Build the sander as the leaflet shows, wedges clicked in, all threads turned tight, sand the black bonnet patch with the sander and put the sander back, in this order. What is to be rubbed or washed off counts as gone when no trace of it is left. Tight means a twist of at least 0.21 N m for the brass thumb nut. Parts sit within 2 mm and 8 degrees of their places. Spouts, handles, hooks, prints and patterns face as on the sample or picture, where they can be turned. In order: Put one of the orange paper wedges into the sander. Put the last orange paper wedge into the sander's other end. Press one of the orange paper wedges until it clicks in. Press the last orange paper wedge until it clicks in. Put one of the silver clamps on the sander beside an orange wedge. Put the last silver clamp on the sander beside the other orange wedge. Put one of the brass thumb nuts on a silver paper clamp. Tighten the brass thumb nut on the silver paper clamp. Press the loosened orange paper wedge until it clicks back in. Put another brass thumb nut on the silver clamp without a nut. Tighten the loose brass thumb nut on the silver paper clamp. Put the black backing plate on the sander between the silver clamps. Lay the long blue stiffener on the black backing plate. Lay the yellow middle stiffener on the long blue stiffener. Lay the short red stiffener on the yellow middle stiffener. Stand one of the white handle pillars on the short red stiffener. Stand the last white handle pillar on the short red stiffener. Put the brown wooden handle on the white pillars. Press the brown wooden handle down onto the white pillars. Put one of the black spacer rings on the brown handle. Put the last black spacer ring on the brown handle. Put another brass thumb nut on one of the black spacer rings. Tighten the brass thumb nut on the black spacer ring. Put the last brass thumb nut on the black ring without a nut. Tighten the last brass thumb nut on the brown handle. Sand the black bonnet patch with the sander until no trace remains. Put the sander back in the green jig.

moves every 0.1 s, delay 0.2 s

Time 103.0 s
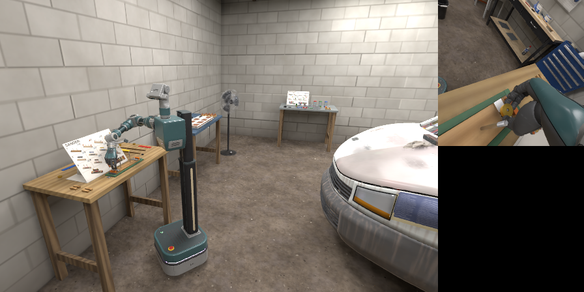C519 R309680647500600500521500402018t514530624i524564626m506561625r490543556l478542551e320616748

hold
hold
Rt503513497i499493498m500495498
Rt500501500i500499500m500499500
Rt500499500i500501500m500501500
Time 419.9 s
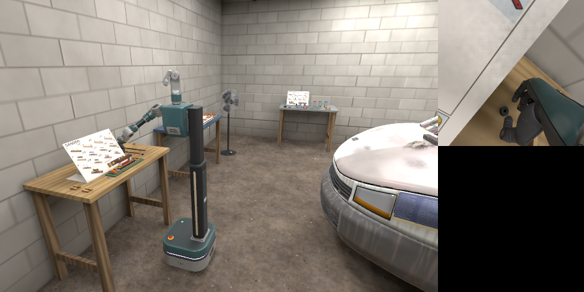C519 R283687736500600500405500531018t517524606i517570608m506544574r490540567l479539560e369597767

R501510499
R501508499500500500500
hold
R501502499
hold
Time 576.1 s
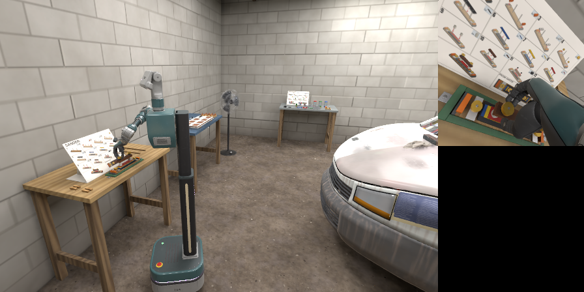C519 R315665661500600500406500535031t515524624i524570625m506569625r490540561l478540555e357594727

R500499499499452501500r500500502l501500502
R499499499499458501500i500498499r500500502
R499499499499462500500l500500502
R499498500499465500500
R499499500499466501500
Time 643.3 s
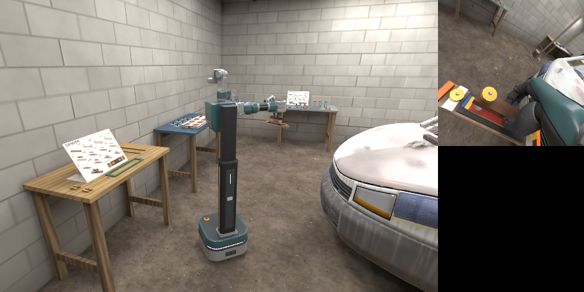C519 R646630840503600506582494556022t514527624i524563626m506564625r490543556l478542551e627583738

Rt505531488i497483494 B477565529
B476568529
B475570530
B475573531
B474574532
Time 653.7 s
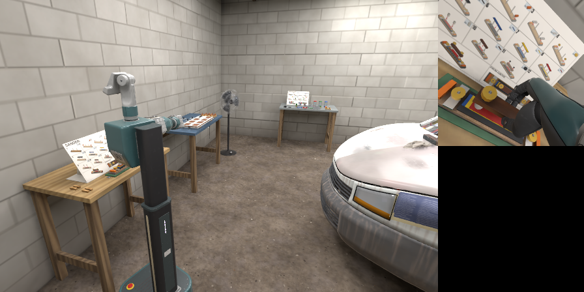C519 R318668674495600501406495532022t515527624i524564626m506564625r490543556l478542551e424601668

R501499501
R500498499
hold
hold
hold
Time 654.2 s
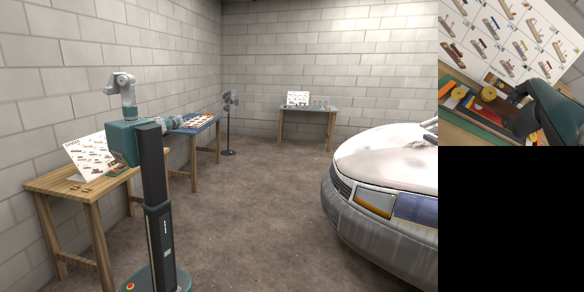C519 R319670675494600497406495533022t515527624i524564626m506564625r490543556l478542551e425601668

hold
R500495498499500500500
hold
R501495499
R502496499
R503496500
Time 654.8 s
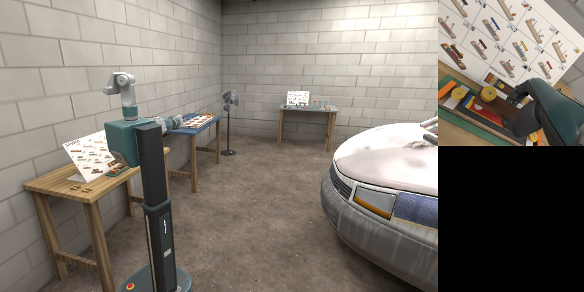C519 R318669675494600497406495533022t515527624i524564626m506564625r490543556l478542551e425601668

R502497500500501500500
R500497500
R499498500
R498497499
R498497498
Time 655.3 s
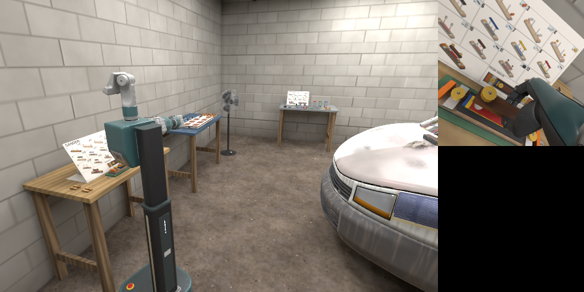C519 R319669675493600496406495533022t515527624i524564626m506564625r490543556l478542551e426601668

R499497497500499500500
R501497496
R502497496
R503497497
R502497499
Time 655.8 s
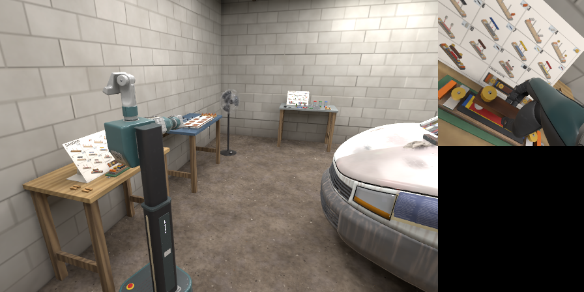C519 R318669675494600496406495533022t515527624i524564626m506564625r490543556l478542551e425601668

R501497500500501500500
R500498499
hold
R499498498t505531488i498484494m499484492
hold
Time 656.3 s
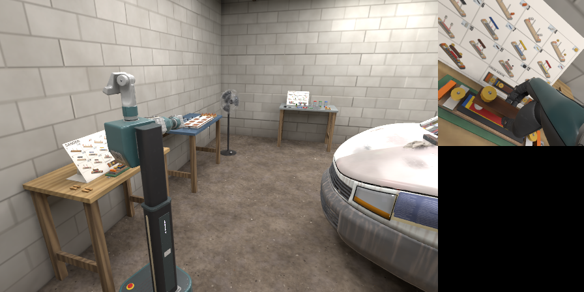C519 R319669675494600496406495533022t515527624i524564626m506564625r490543556l478542551e425601668

hold
hold
hold
R501500498
R500502498
hold
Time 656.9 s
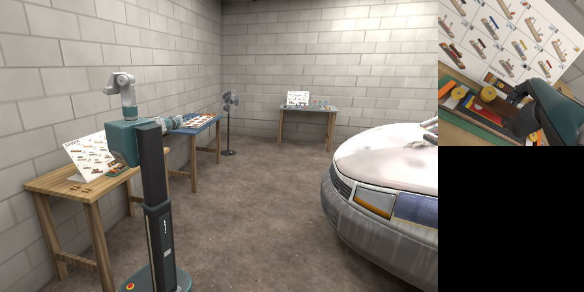C519 R319670675494600496406495533022t515527624i524564626m506564625r490543556l478542551e425601668

R500498499
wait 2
Rt503530489i498485494m499486493
R500499498t502515496i499493498m499493497
Rt500499500i499500500m501500500
R500499498501499500500i499501500m500501500
Rt500499500i500502500m500502500
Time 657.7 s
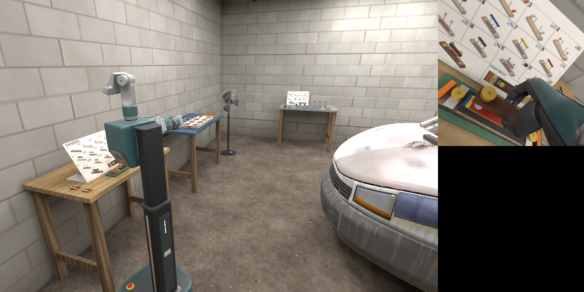C519 R319671675494600496406495533023t515526624i525564626m506564625r490543556l478542551e425602668

R501500498500500500500t500499500i500502500m500502500
Rt500498500i500503500m500503500
Rt500493500i500509500m500508500r500499502l500499501
Rt500492500i500511500m500510500r500498506l500498505
Rt500495500r500498504l500499504
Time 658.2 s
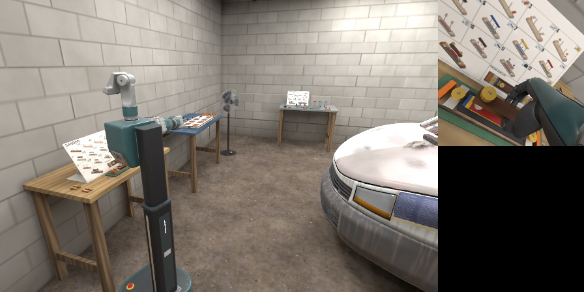C519 R318671675493600497406495533029t515523624i524567626m506567625r490543556l478542551e425602668

Rr500497504l500500504
Rr500498504l501499504
Rl501499504
hold
Ri499499500r500501501
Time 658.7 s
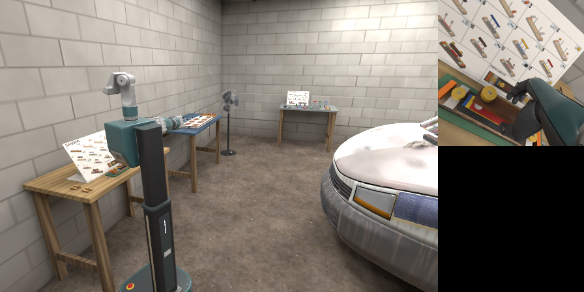C519 R319671675493600497406495533046t515516624i524578626m506577625r490539562l478540557e425602668

Rr500501501
Rr500501501
R500493498r500500501e500494501
R500484498r500500501
R500470499501500499500
R502459498501500498500
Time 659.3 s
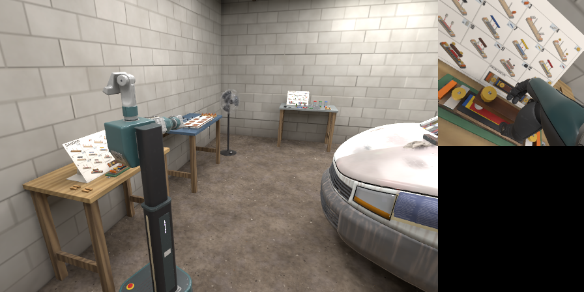C519 R319670675493600496406495533046t515516624i523577626m506577625r490540566l479539559e425601668

R507453495502500497500
R516453492502500496500
R524458490502499496500
R529463489502500497500
R526472490501500498500
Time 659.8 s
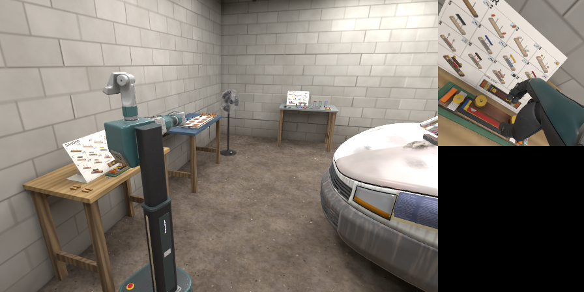C519 R323649674498600499406498533046t515516624i523577626m506577625r490540566l479539559e429595668

R520480492
R511489495
R504495497
hold
R500499498
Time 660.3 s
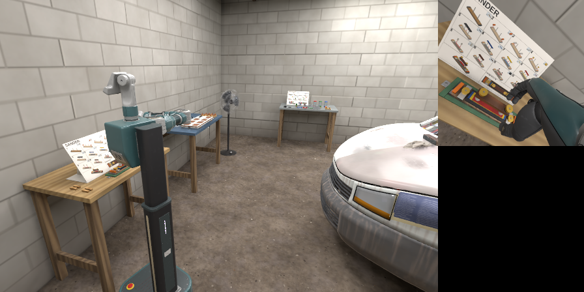C519 R333639670500600500406500533046t515516624i523577626m506577625r490540566l479539559e439590665

hold
hold
hold
hold
hold
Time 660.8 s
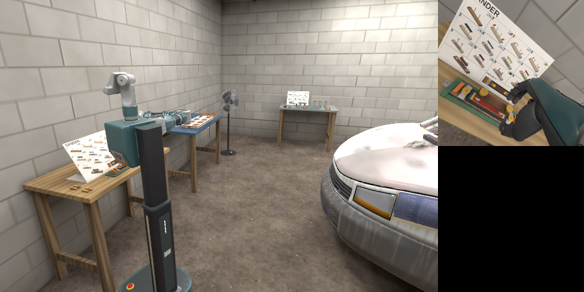C519 R333639670500600500406500533046t515516624i523577626m506577625r490540566l479539559e439590665

hold
hold
hold
hold
hold
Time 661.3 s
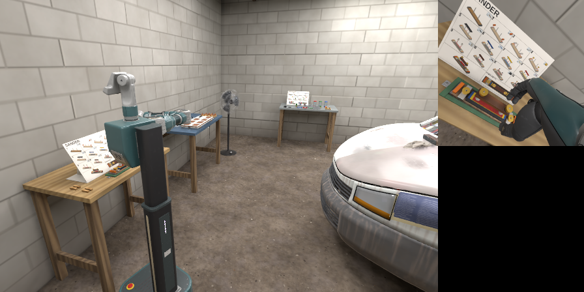C519 R333639670500600500406500533046t515516624i523577626m506577625r490540566l479539559e439590665

done
